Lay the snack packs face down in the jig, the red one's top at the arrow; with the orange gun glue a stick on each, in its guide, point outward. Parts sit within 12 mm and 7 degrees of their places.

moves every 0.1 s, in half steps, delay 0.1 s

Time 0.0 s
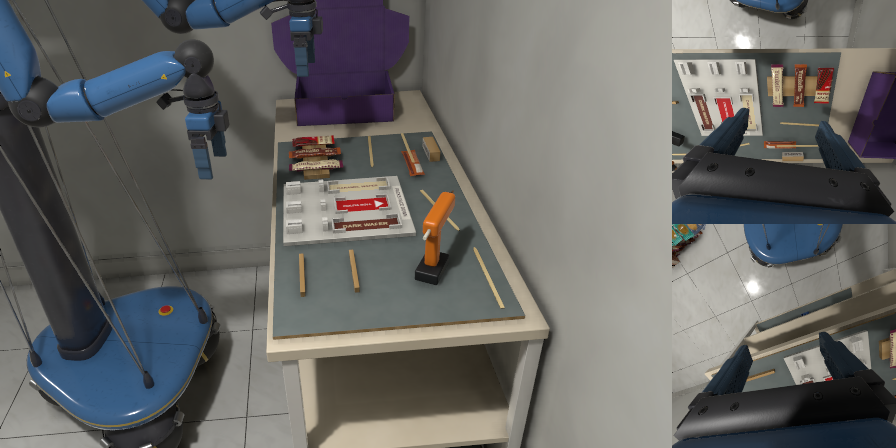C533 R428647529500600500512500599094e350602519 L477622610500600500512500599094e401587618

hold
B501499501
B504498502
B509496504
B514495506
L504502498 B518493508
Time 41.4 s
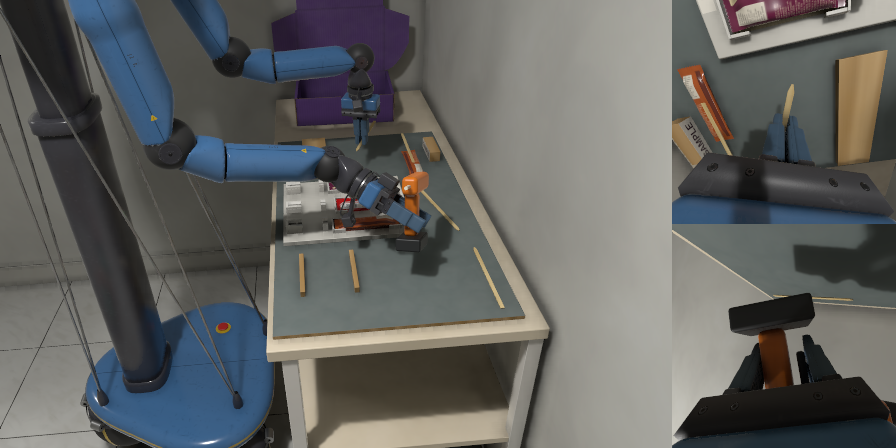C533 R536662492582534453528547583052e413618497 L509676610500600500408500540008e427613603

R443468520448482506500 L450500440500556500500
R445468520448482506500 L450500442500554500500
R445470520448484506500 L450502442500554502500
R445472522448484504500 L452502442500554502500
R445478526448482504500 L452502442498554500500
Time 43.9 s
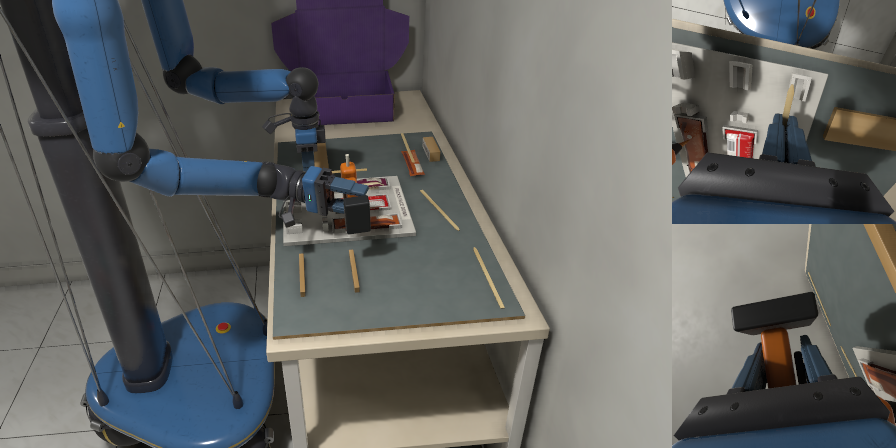C533 R511659506592505462503598520044e398618490 L476677571500600500493500600008e401618599

R522498503
R522498503
R522498503500500500492
R522498503
R520498503
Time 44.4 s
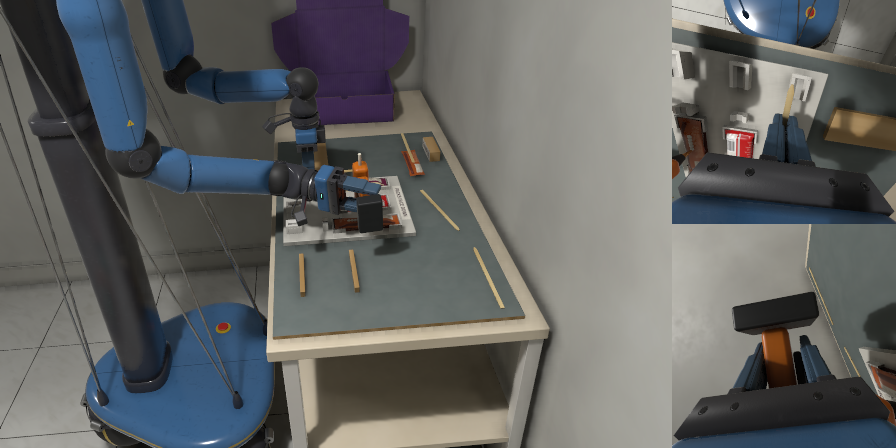C533 R518659507592505462503598520044e403619493 L476677571500600500493500600008e401618599

R520498503
hold
R502500500
hold
R500498500
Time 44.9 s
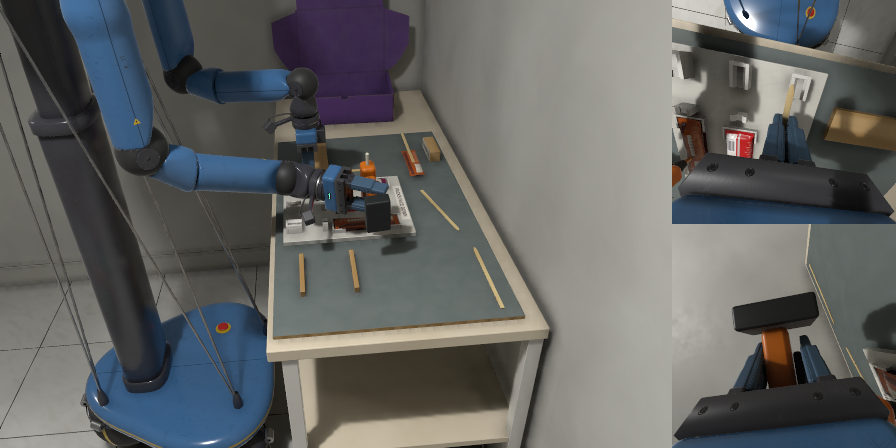C533 R520659507592505462503598520044e405619494 L476677571500600500493500600008e401618599

R500498500500500500509
R502498500
R502496500
R502494500
R502494500
R502496500500500500509
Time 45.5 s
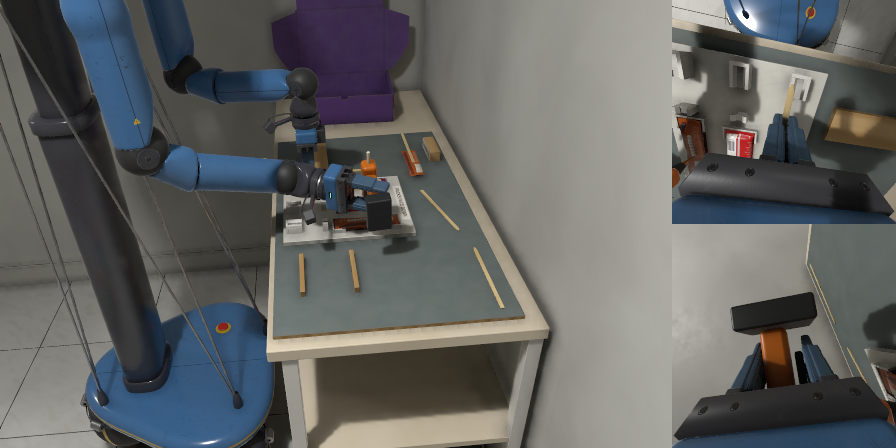C533 R521658507592505462503598520048e405619494 L477677571500600500493500600008e401618599

R500496500
R498496500500500500509
R498496502
R500496502500500500509
R500496500
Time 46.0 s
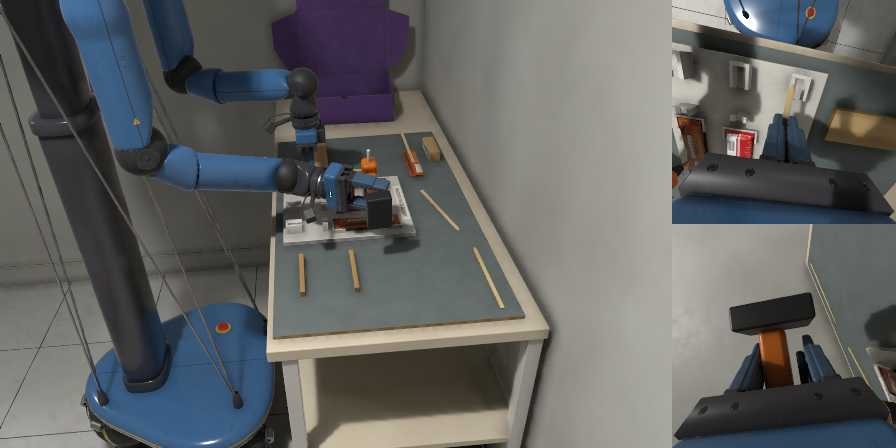C533 R521658507592505462503598520052e405619494 L476677571500600500493500600008e401618599

R500496500500500500509
hold
R498496500
hold
R500496500
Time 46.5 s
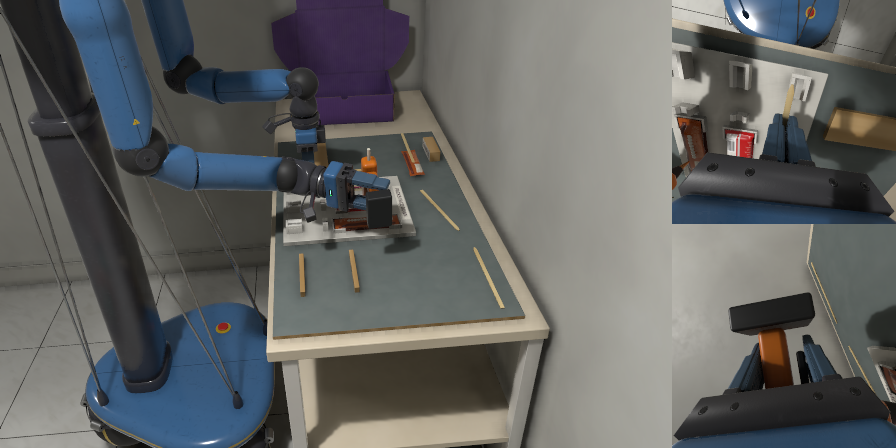C533 R521657507592506462503598520052e404619494 L476677571500600500493500600008e401618599

R500496500
hold
hold
R498488500
R496474498 L500500498
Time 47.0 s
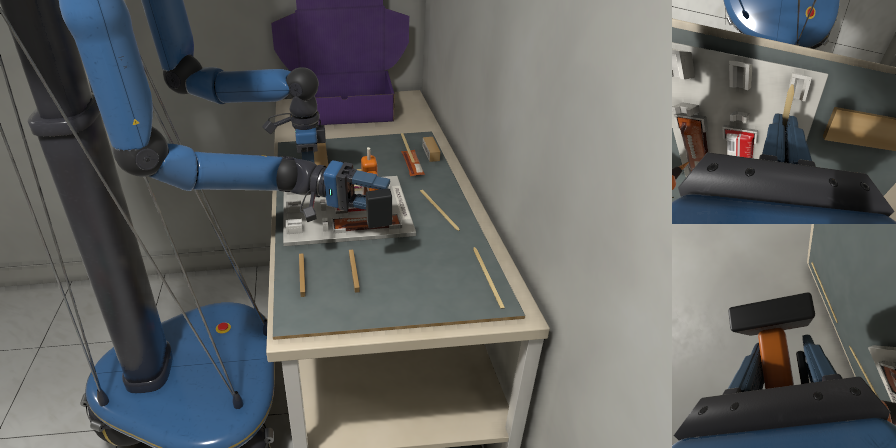C533 R521656507592506462503598520052e404619494 L477677571500600500493500600008e401618599

R492456488 L500498490
R489440476500502498500 L501498476
R483430461500504498500 L501498456
R480426447500506500500 L504500436
R478428439500506500500 L507498418
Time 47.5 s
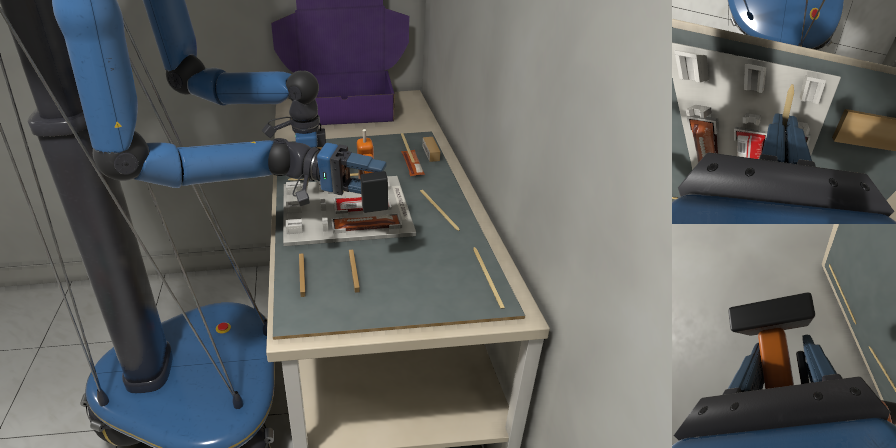C533 R517640499591506459503598521052e394618489 L477677562500600500493500600008e405618597

R476432435500506498500 L507498408
R476432433498506498500 L509498404
R476434433498506498500 L509502406
R478436435500508498500 L507512412
R478438439500506500500 L504522424
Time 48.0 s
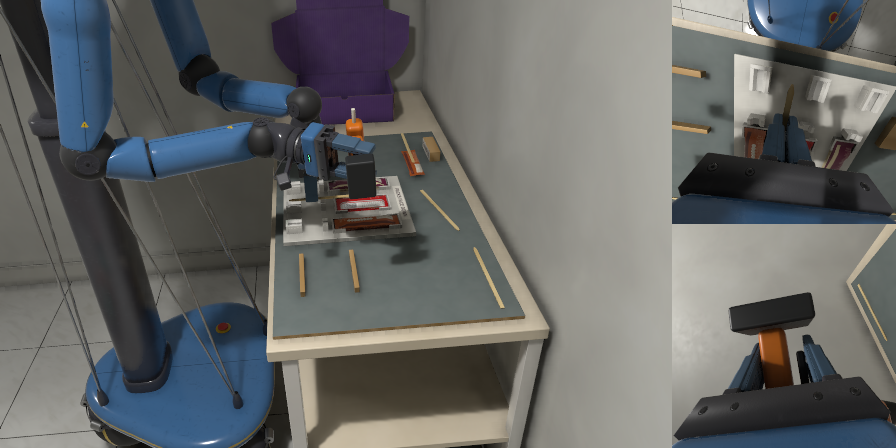C533 R511622481589505454505598520052e381616488 L479678536500600500493500600008e416615585

R482446447500504500500 L503528454
R483456457 L503528482
R489470474 L500524496
R494480486 L500516500
R498490494 L500512502
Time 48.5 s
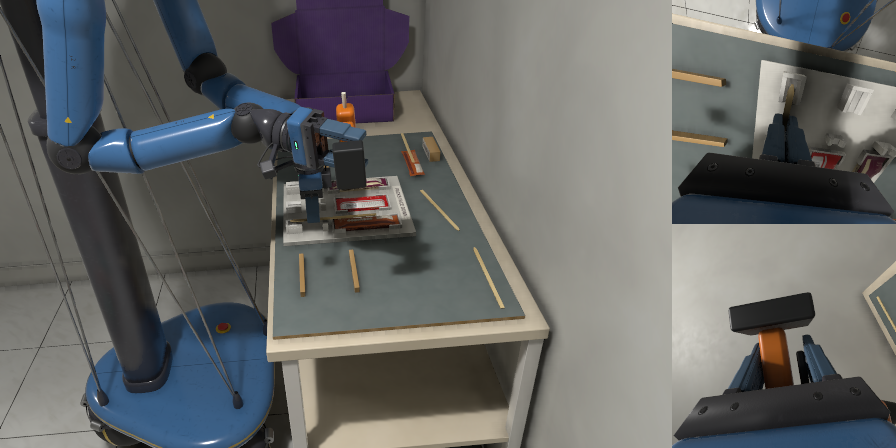C533 R508612471588505453505598520052e376614491 L480685529500600500493500600008e420613581

L500512502
L500510500
hold
L498502502
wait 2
L498502502500500500519
hold
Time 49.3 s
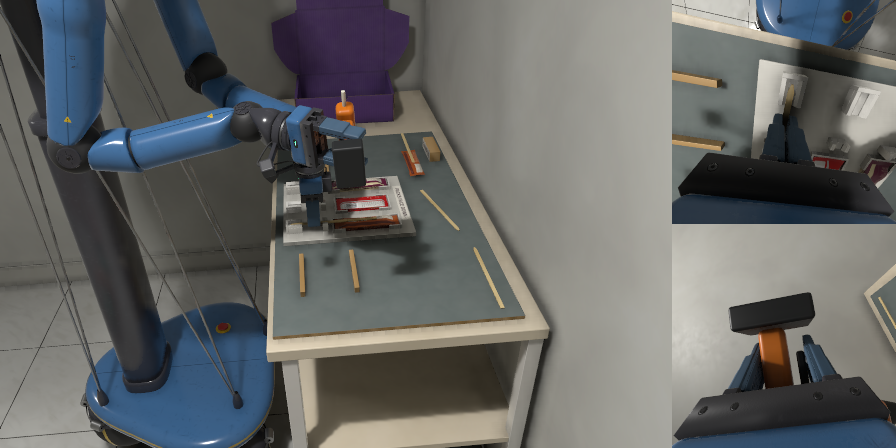C533 R508612470588505453505598520052e376614491 L480687530500600500493500600008e420613581

hold
hold
R498498500 L500500500
hold
L500492500
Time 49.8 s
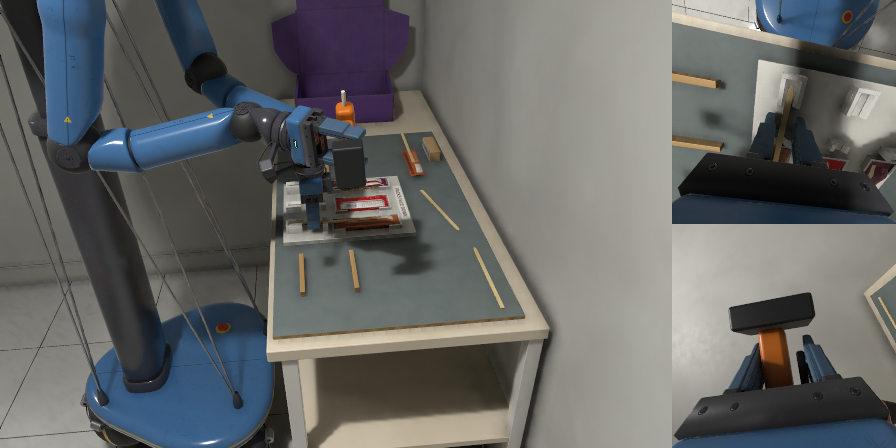C533 R507612470588505453505598520052e376614491 L480687530500600500493500600027e420613581

L498482500
L500464502
L506442502500504500500
L520426507498514498500
L534418513496528494500
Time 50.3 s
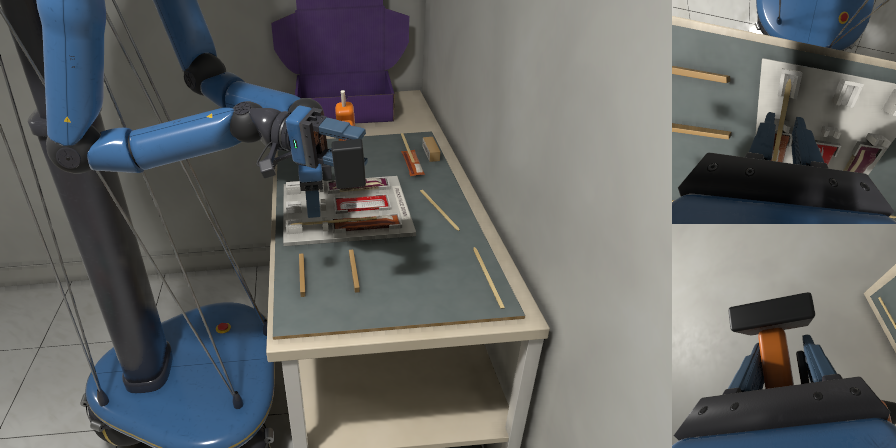C533 R507612470588505453505598520052e376614491 L482675530501600499498501600027e419613582

L549420522494538490500
L565428526492544488500
L575438530492546488500
L579446535494546490500
L579448535494546490500
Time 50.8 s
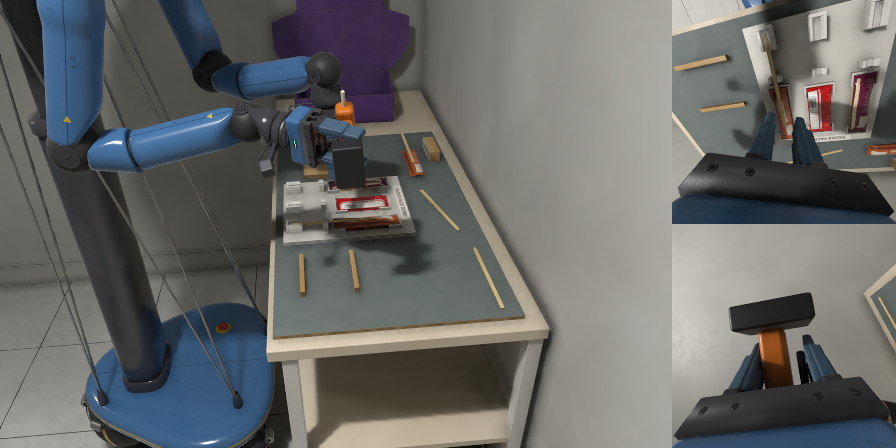C533 R507612470588505453505598520052e376614491 L500656538509599490538506592027e426612583

L579448535492546488500
L579448535492546488500
L579450535492546488500
L579448533492546488500
L579448533492546488500
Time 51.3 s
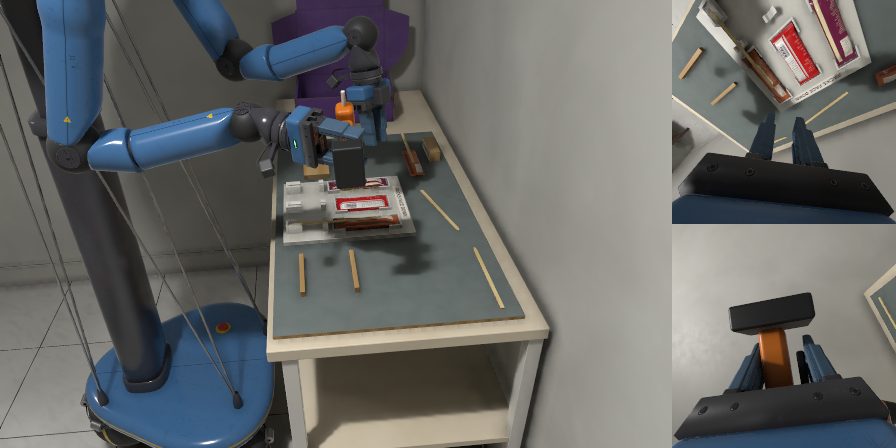C533 R507612470588505453505598520052e376614491 L522642547513597477575506566027e441605586

L577448534492546488500
L577448534492546488500
L577448534492546488500
L577448534492546488500
L575448534494542488500
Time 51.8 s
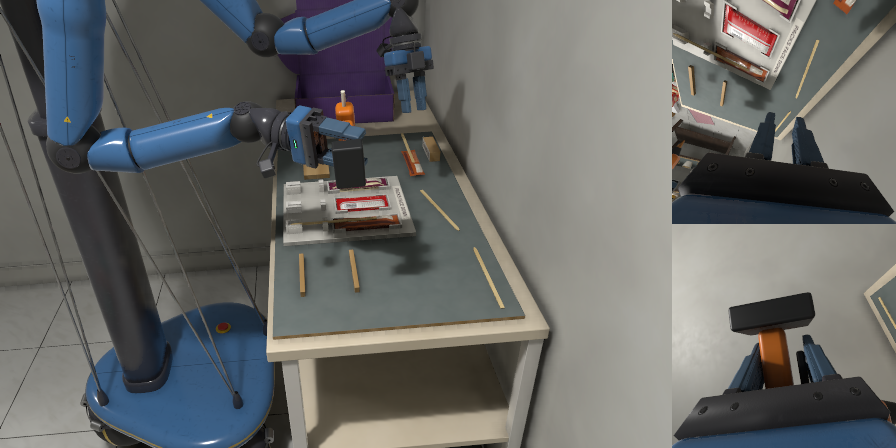C533 R507612470588505453505598520052e376614491 L543628556510593465596500528027e461591590

L575448534494536490500
L565454530496526492500
L551464524498514496500
L535476517
L522484511500500498500
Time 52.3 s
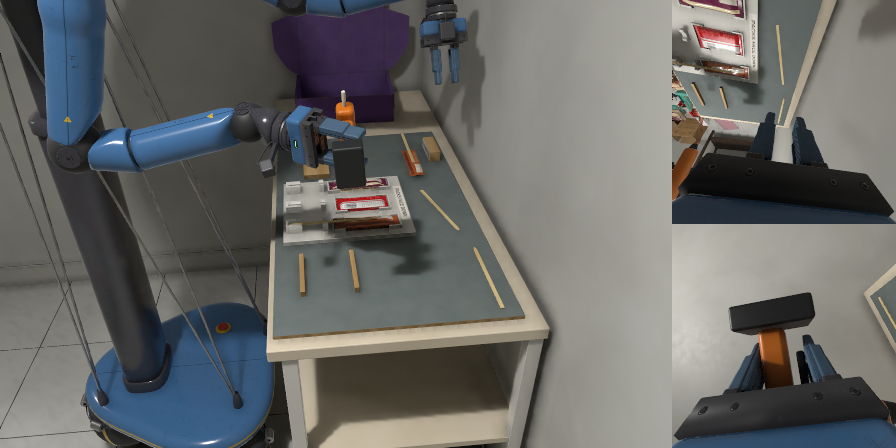C533 R507612470588505453505598520052e376614491 L560617564507591460600496507027e476570594

L510492506
L502496502
hold
hold
hold
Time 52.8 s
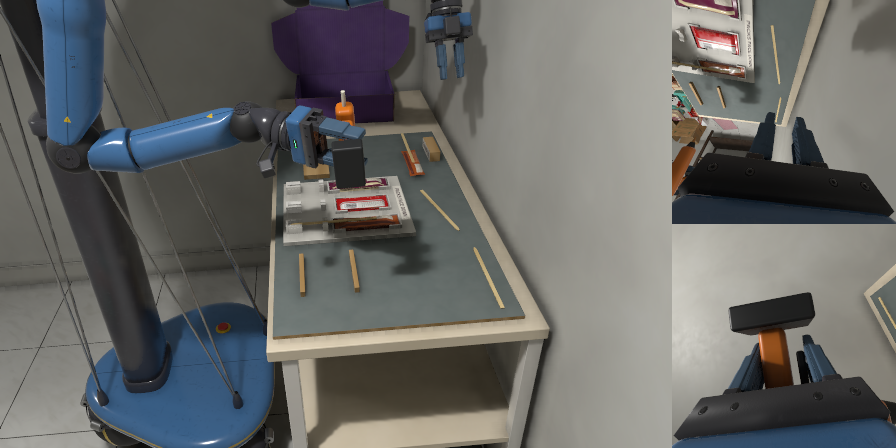C533 R507612470588505453505598520052e376614491 L561616564508591460600495508027e477569594

B500496500
B501486500
B502472501
B502460501
B502454501
B503454500
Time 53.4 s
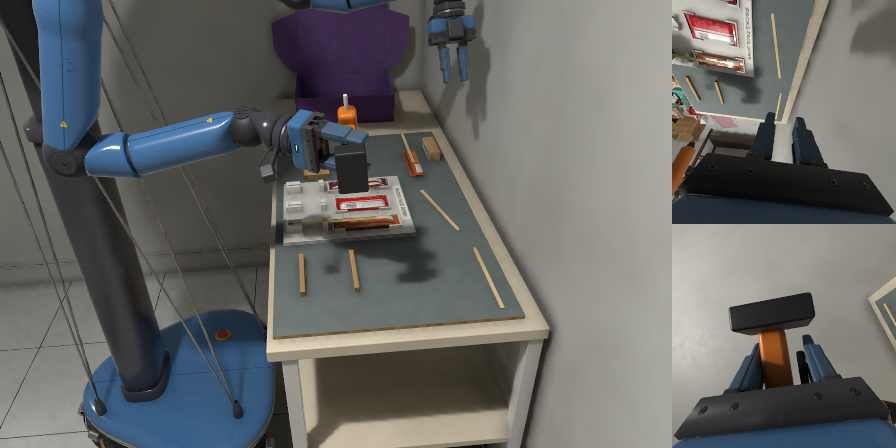C533 R509611459588505453505598520052e378614475 L563616553508591460600495508027e479569579

B503460500
B502471501
B500486501
hold
B500502500
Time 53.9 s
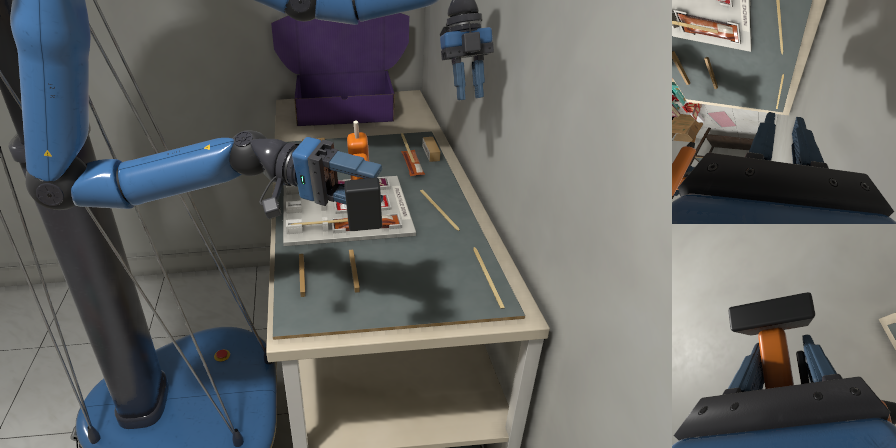C533 R512612440588506453505598521052e380614462 L565616534508592461600495508027e480569565

B501500500
B500496500
B500494500
B500493500
B501493500
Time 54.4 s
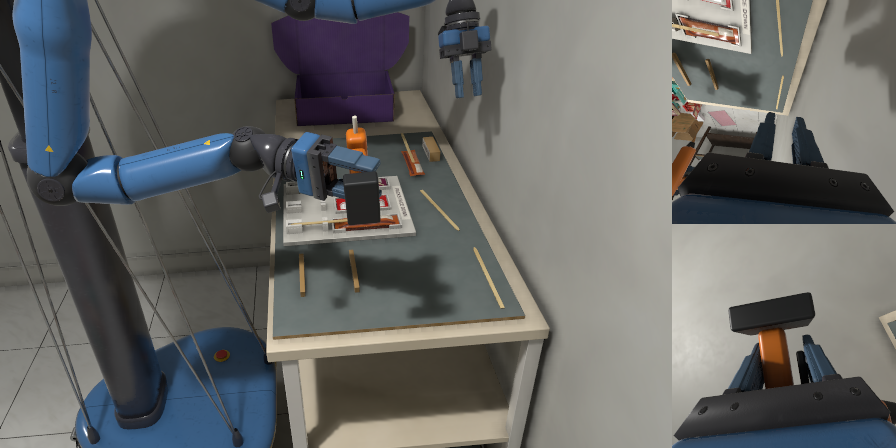C533 R512612440588505453505598520052e380614461 L565616535508591460600495508027e481569564

B501493500
B500493500
B500492500
B501491500
B501491500
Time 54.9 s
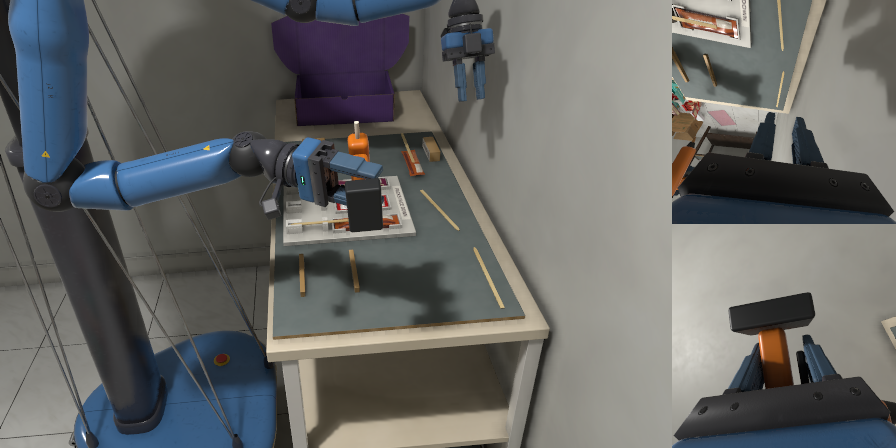C533 R512612437588505453505598520052e381614456 L565616531508591460600495508027e481569560

B500490500
B500490500
B501490501
B501490501
B501489500
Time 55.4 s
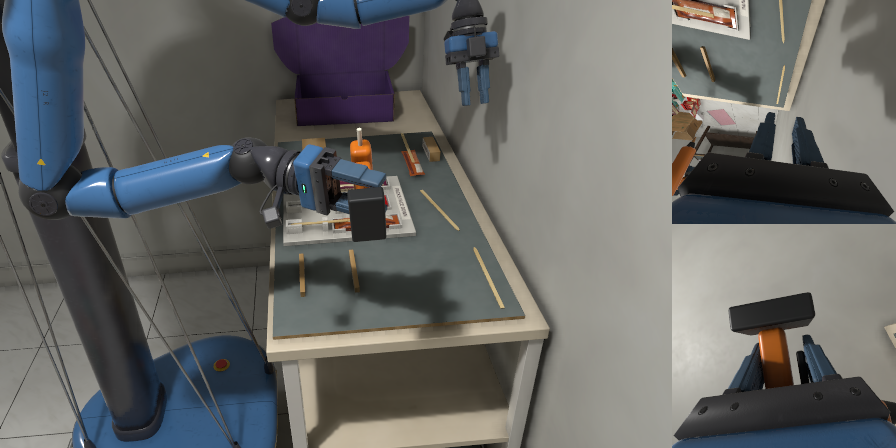C533 R513612431588505453505598520052e382614451 L566616525508591460600495508027e482569554

B500489500
B500490500
B501490500
B501490500
B500491501
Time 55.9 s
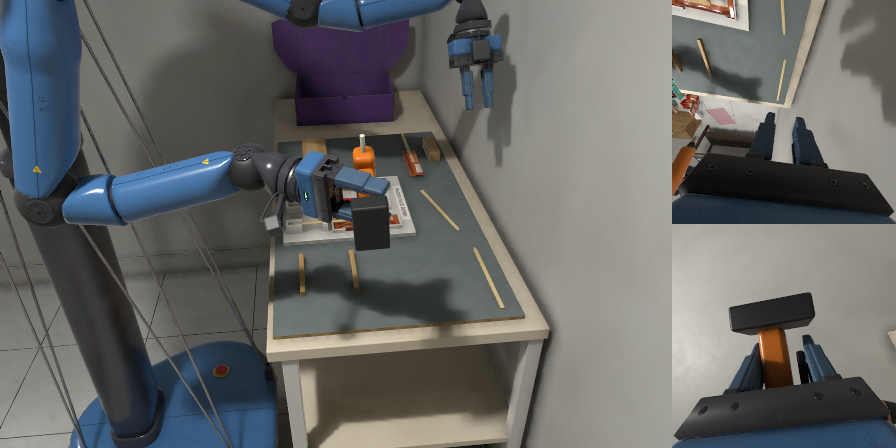C533 R514612425588505453505598520052e383614445 L567616519508591460600495508027e483569549

B500492500
B501492500
B501493500
B500493500
B500494500
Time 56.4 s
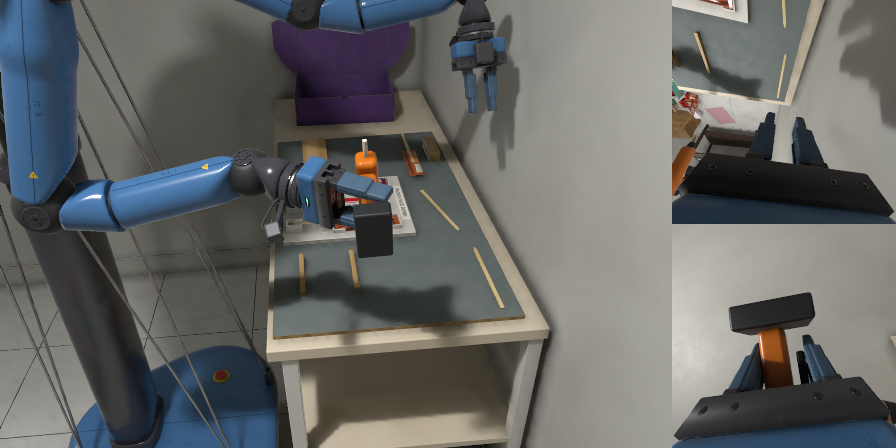C533 R515612421588505453505598520052e383614441 L568616515508591460600495508027e483569545

B500495500
B500497500
B500497500
hold
hold
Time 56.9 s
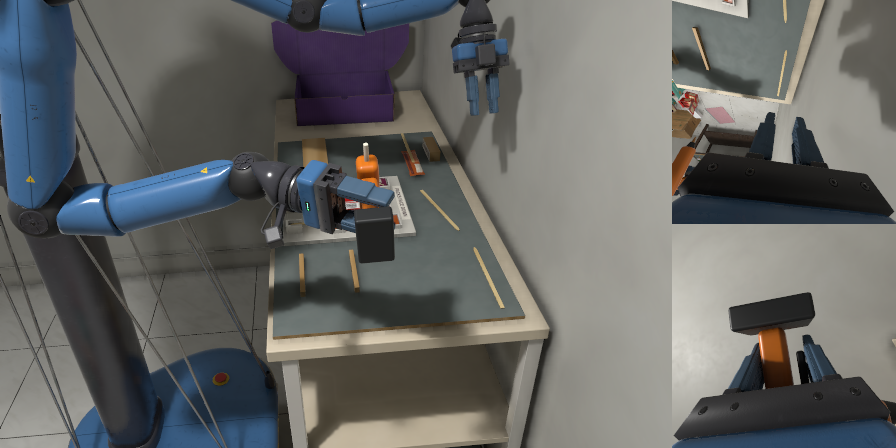C533 R515612419588505453505598520052e384614439 L568616513508591460600495508027e484569543

hold
hold
B500499500
hold
B500498500
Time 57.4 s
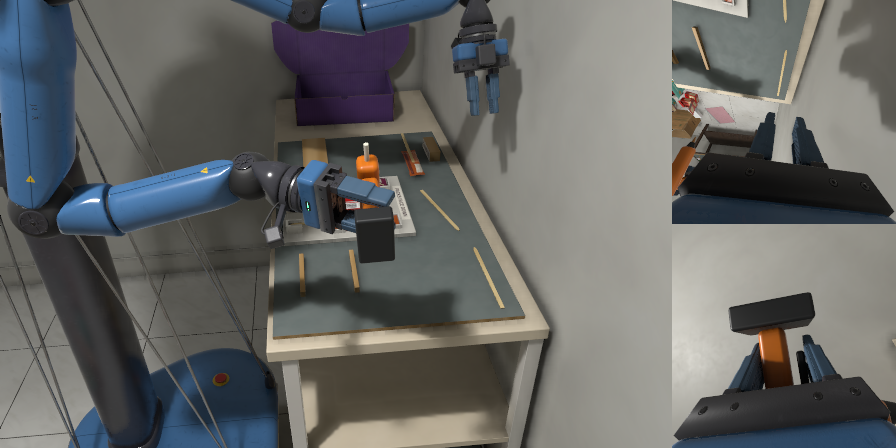C533 R515612418588505453505598520052e384614439 L568616513508591460600495508027e484569542

B501498500
B501497500
B500497500
B500497500
B500497500
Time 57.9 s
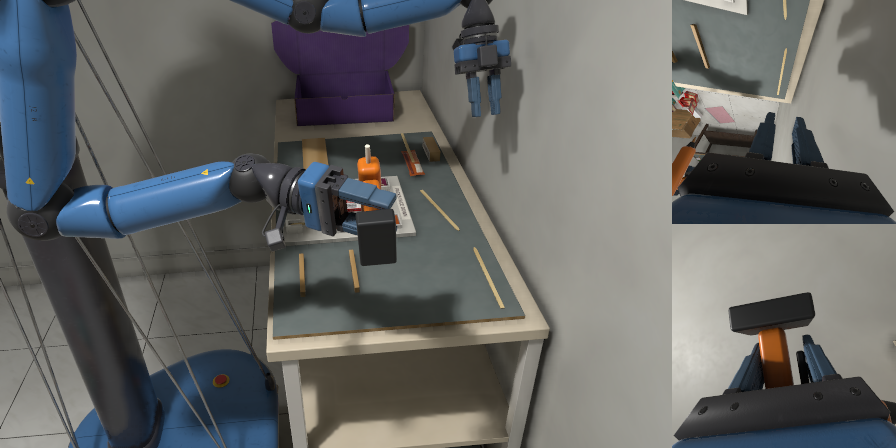C533 R515612417588505453505598520052e384614437 L568616511508591460600495508027e484569541

B500497500
B500496500
B500496500
B500495501
B500495501
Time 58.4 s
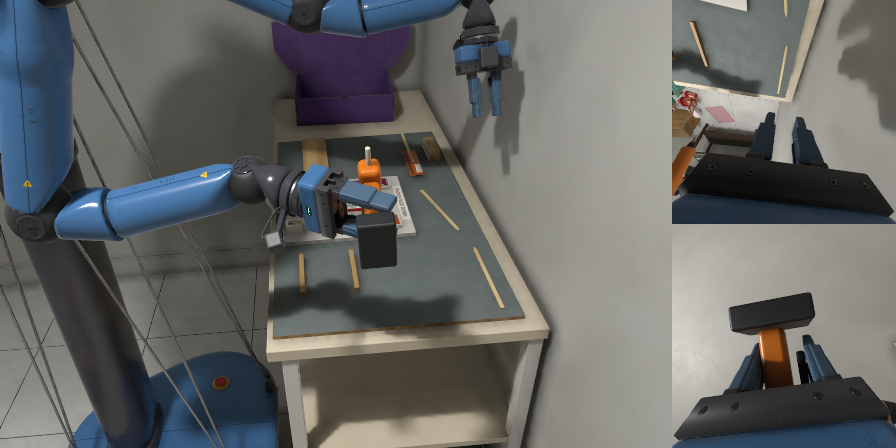C533 R516612415588505453505598520052e384614435 L568616509508591460600495508027e484569539

B501495500
B501496499
B500495500
B500495500
B500495500
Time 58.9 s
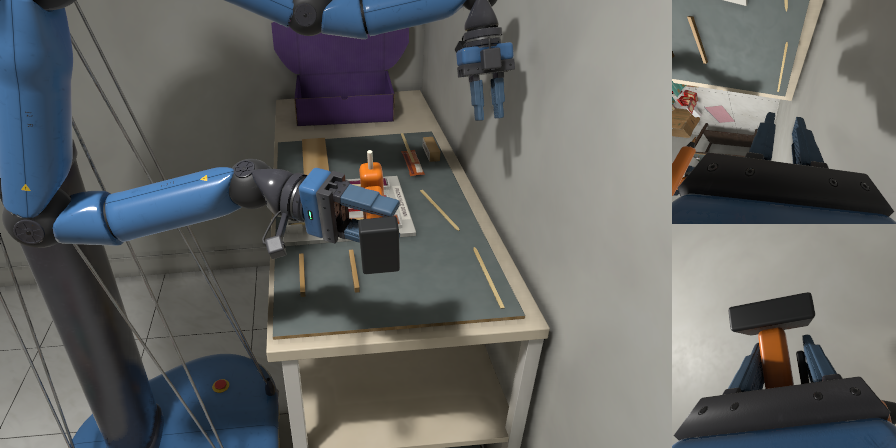C533 R516612412588505453505598520052e385614432 L569616507508591460600495508027e484569536

B500495500
B500494501
B501494500
B501495500
B500495500
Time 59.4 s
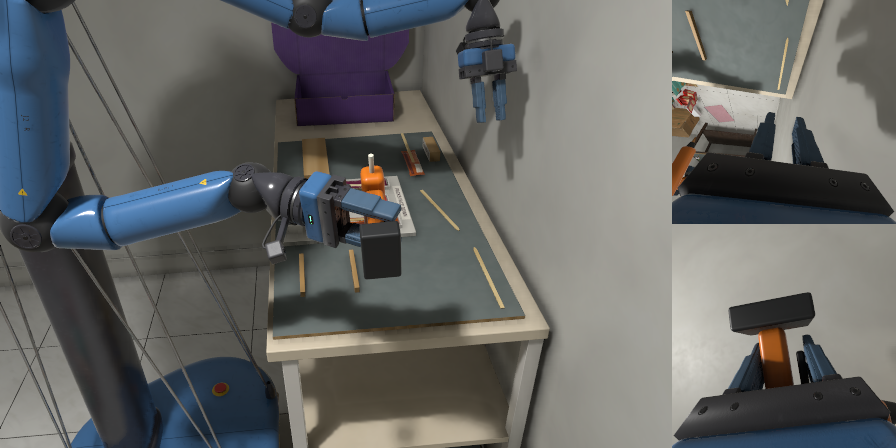C533 R516612409588505453505598520052e385614429 L569616504508591460600495508027e485569533

B500495500
B500495500
B500495500
B500495500
B501495500
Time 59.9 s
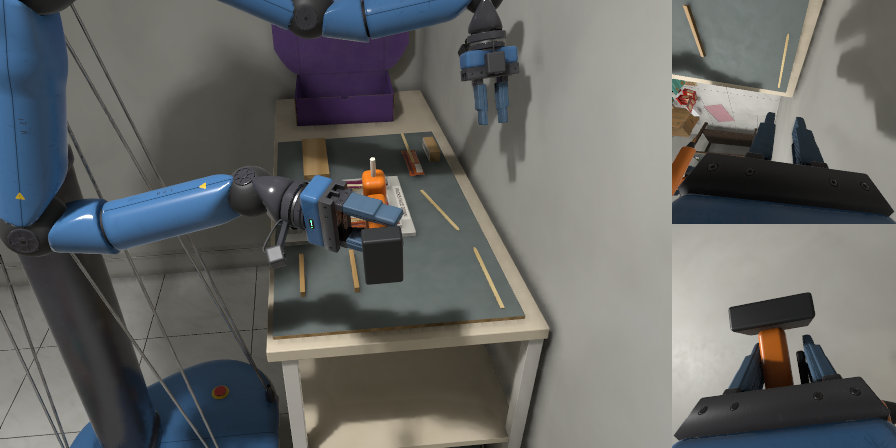C533 R517612407588505453505598520052e385614427 L569616501508591460600495508027e485569531

B501495500
B500495500
B500496500
B500496501
B500497500
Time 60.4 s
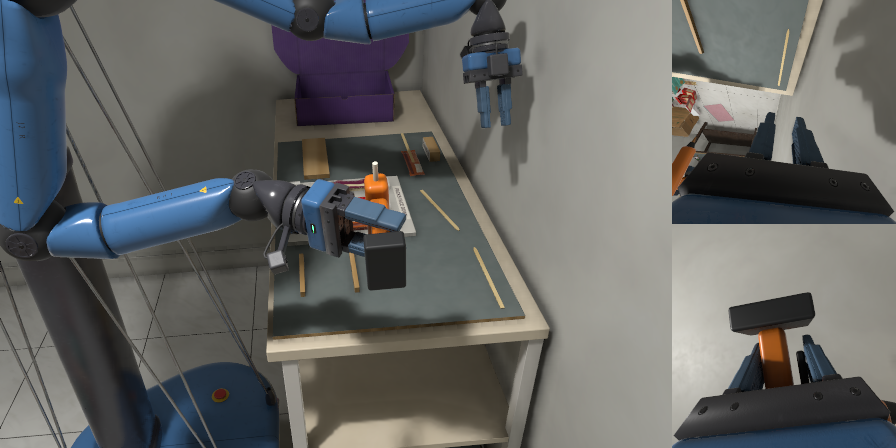C533 R517612404588505453505598520052e386614424 L570616499508591460600495508027e486569528

B500497500
B501497500
B501497500
B500497500
hold
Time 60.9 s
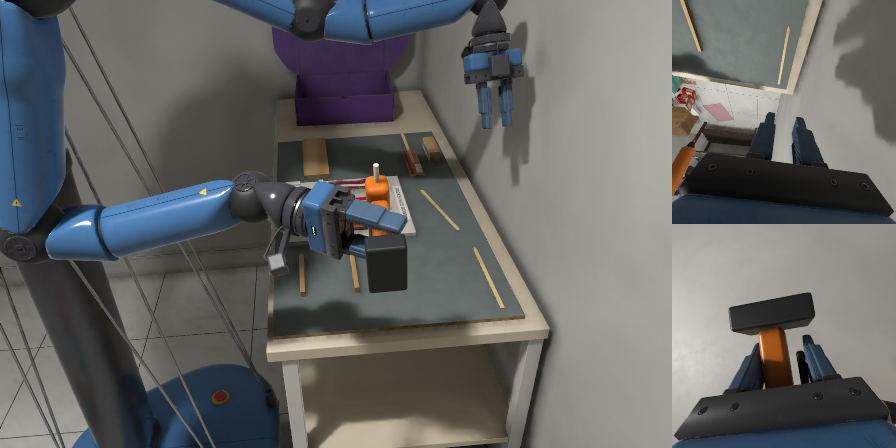C533 R518612403588505453505598520052e386614423 L570616497508591460600495508027e486569526

B500498500
hold
hold
B500499500
hold
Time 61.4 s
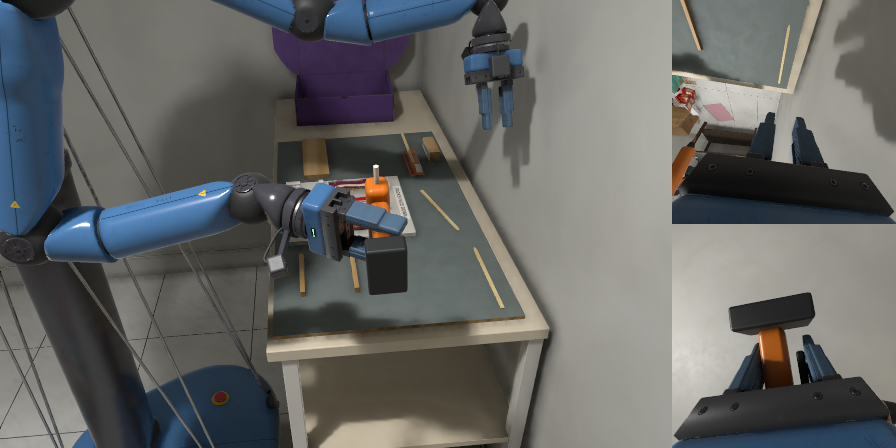C533 R518612402588505453505598520052e386614422 L570616496508591460600495508027e486569526

hold
hold
hold
hold
hold
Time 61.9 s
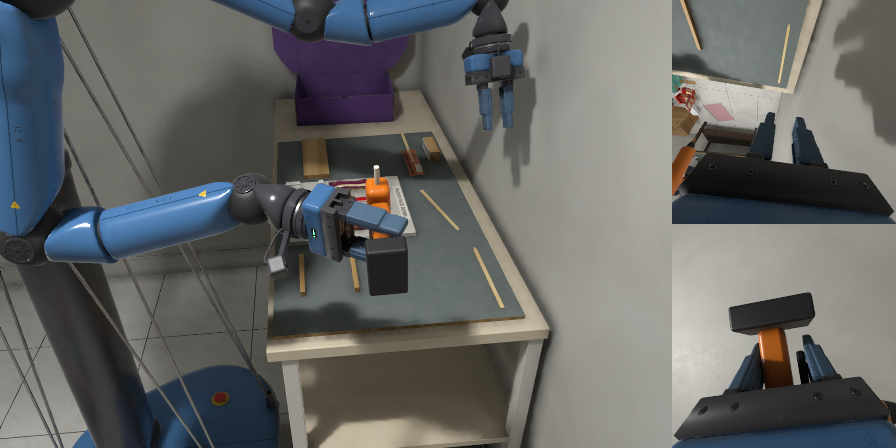C533 R518612402588505453505598520052e386614422 L570616496508591460600495508027e486569526

R500504500e500506500 L500506500e500506500
R500514500e500516500 L500514500e500516500
R500522500e500524500 L498522500e500524500
R498530500e500532500 L500530500e500532500
R498538500e500540500 L500540500e500540500
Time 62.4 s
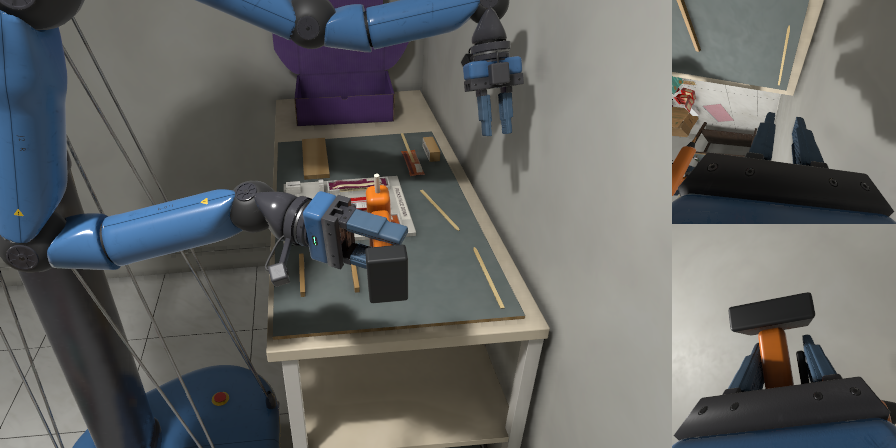C533 R518617402588505453505598520052e386619422 L570621496508591460600495508027e486574526

R498546500e500542500 L500546500e500544500
R500552500e500542500 L500552500e500544500
R500546502e500542500 L498546500e500544500
R500542502e500542500 L498542500e500542500
R498540500e500540500 L498540500e500540500
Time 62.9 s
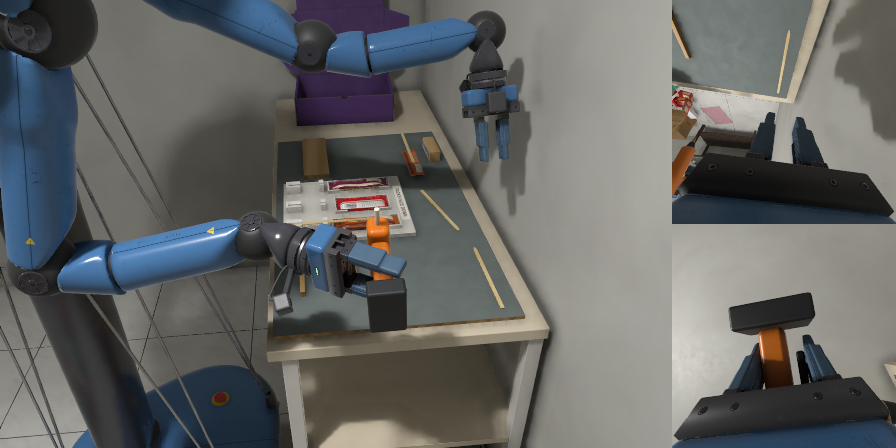C533 R518630402588505453505598520052e386631422 L570635496508591460600495508027e486586526

R498536500e500540500 L498538502e500540500
R498536500e500540500 L500538502e500540500
R500540500e500542500 L500540500e500540500
R500540500e500542500 L500540500e500542500
R500538500e500542500 L498540500e500542500
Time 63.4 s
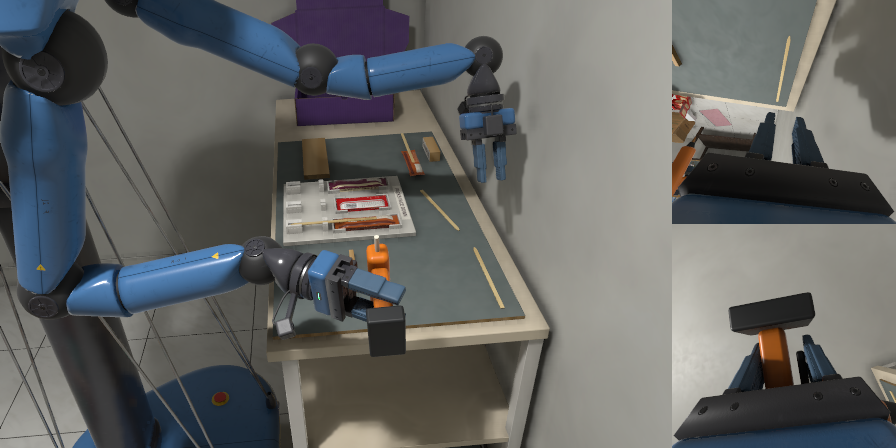C533 R518642402588505453505598520052e386642422 L570646496508591460600495508027e486597526

R500536500e500540500 L498538500e500542500
R498538500e500540500 L500540500e500540500
R498538502e500542500 L500538500e500540500
R498540502e500542500 L498538500e500542500
R500540500e500540500 L500540500e500542500
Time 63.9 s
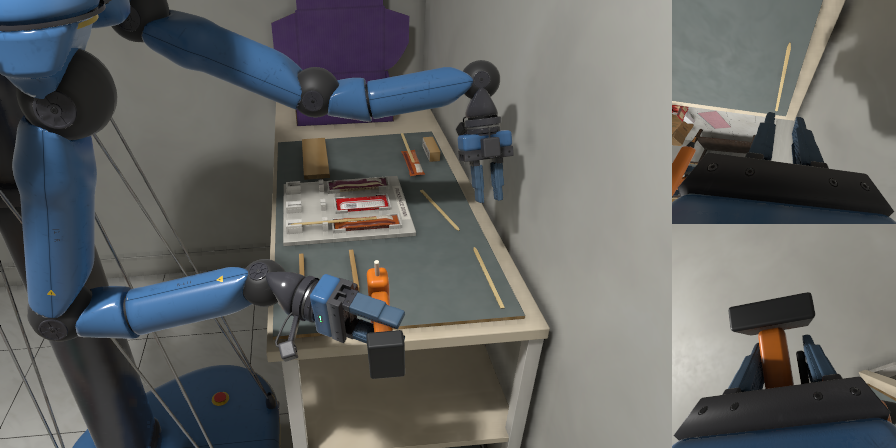C533 R517653402588505453505598520052e386654422 L570657496508591460600495508027e486609526

R500540500e500540500 L500542500e500540500
R500538500e500540500 L500540500e500540500
R500536500e500540500 L498538502e500540500
R498538500e500540500 L498538502e500540500
R498538500e500540500 L500538500e500540500
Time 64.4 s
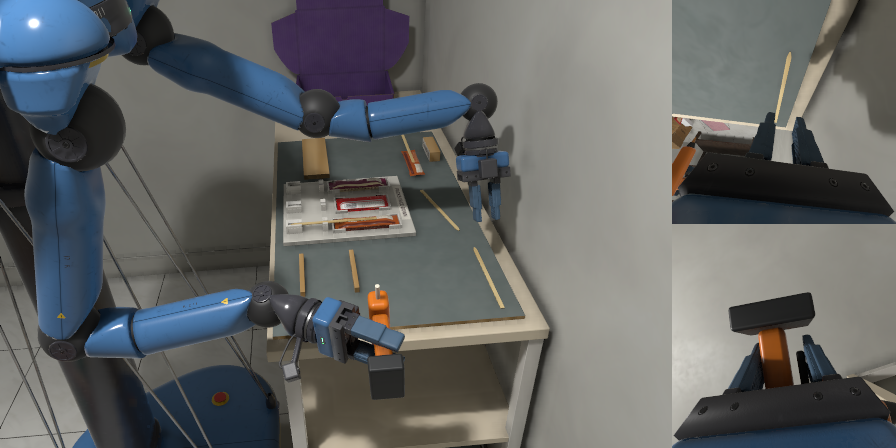C533 R518664402588505453505598520052e386665422 L570669496508591460600495508027e486620526

R498538500e500540500 L500538500e500540500
R500538500e500540500 L500538500e500540500
R500538500e500540500 L498538500e500540500
R500532500e500540500 L498532500e500540500
R500522500e500538500 L500524500e500536500
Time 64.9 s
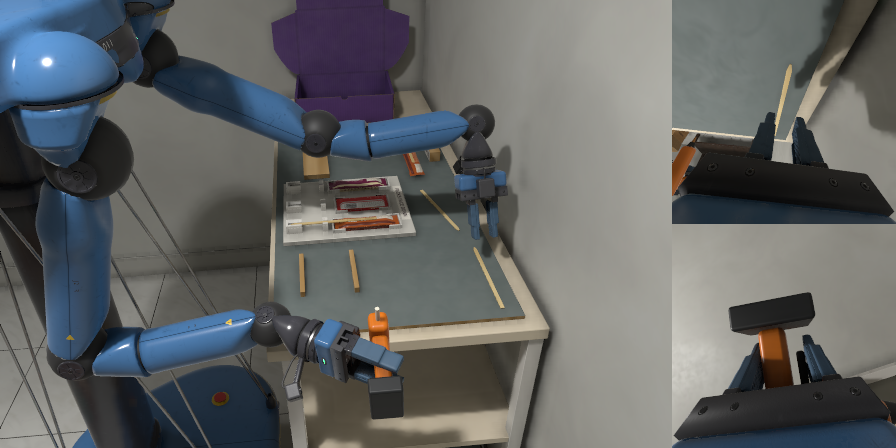C533 R518675402588505453505598520052e386676422 L570679496508591460600495508027e486631526

R498514500e500526500 L500514500e502524500
L500506500
hold
hold
R500500502
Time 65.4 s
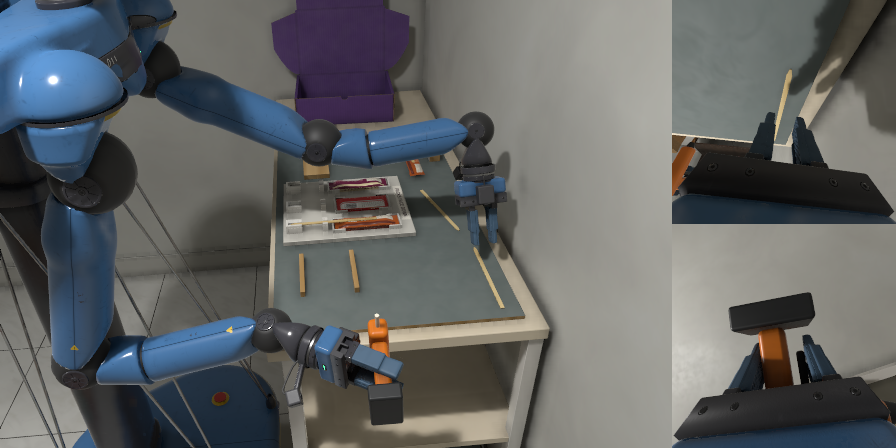C533 R517677402588505453505598520052e386679422 L570681496508591460600495508027e486634526

hold
hold
L498510500
L498524500
L498534500500502500500
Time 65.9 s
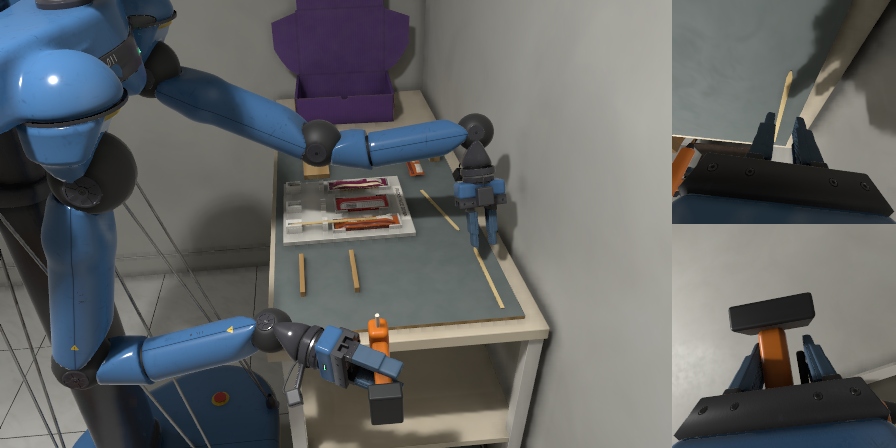C533 R518677402588505453505598520052e386679422 L570683496508591460600495508027e486634526

L498538500
L498534500
L498526500
L498518500
L500510500
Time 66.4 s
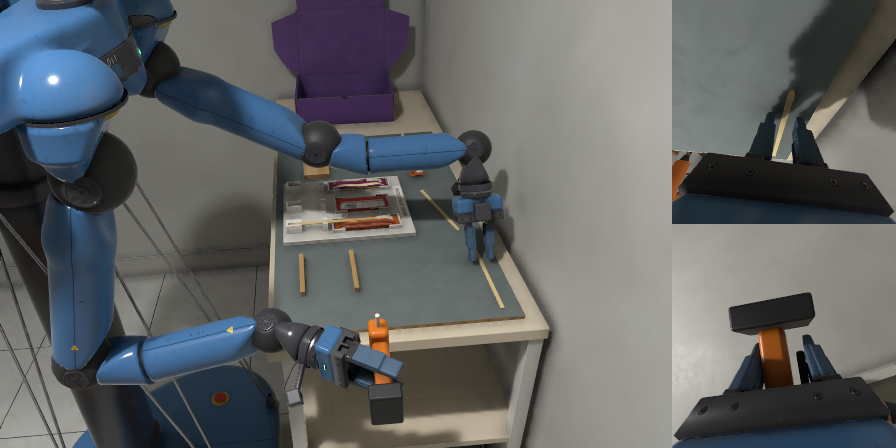C533 R518677402588505453505598520052e386679422 L570692496508591460600495508027e486635526

L500504500
L500504500
hold
hold
L500504500500500500480
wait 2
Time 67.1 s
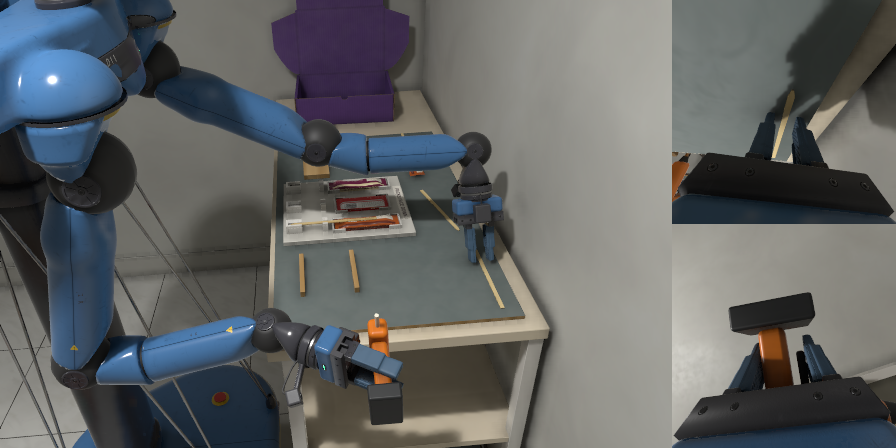C533 R517677402588505453505598520052e386679422 L570692496508591460600495508023e486634526

hold
hold
hold
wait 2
R500496500 L500500500
R500486500e500486500 L500490500e498490500
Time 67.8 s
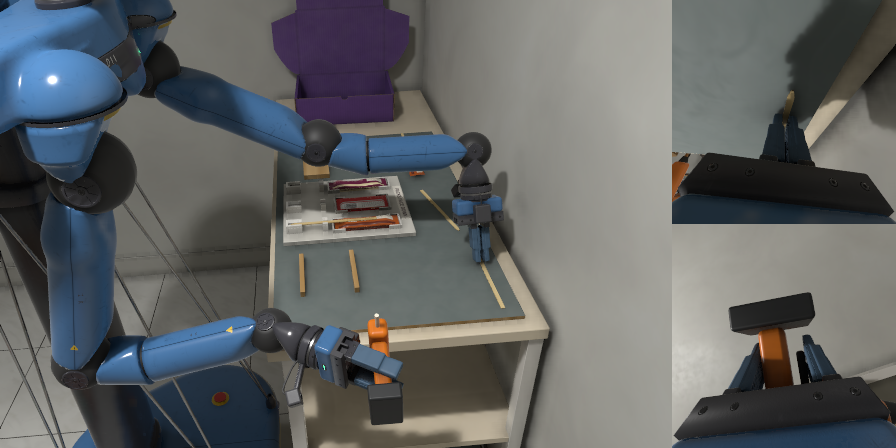C533 R517676402588505453505598520052e386679422 L570692496508591460600495508008e486634526

R500470500e500468500 L500472500e498472500
R498456500e500458500 L500454500e498460500
R498446500e500458500 L498446500e498460500
R498448500e502460500 L498450500e498462500
R500456500e500460500 L498458500e500462500
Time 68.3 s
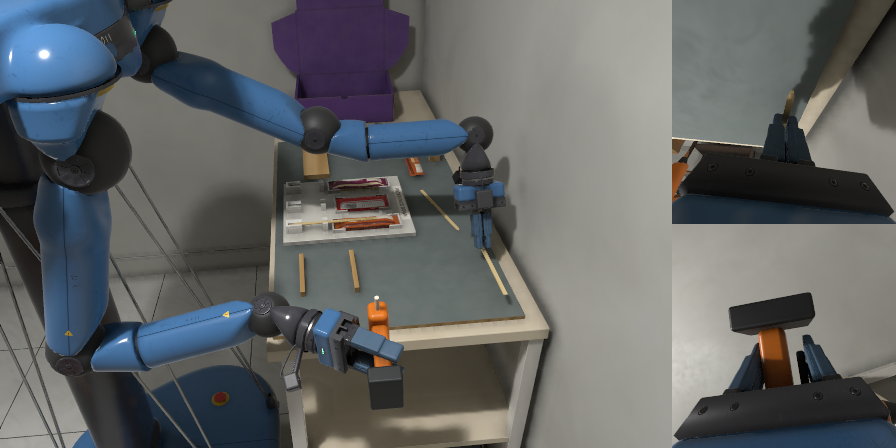C533 R517665402588505453505598521052e386669422 L570681496508591460600495508008e486624526

R500460500e500460500 L500460500e500460500
R500462500e500460500 L500462500e500460500
R500462500e500460500 L500462500e500460500
R500460500e500460500 L498460502e500460500
R498466500e500458500 L500466502e500458500
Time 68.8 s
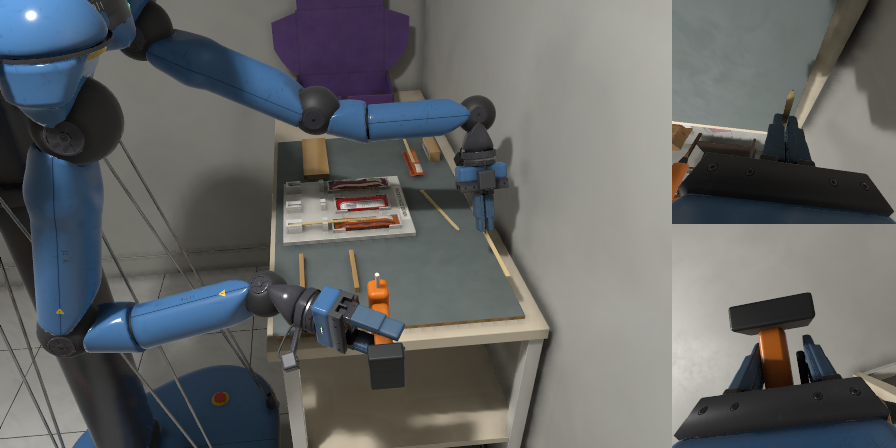C533 R518654402588505453505598520052e386658422 L570670496508591460600495508008e486613526

R498480502e498468500 L500480500e500466500
hold
R500498500
L500500500
hold
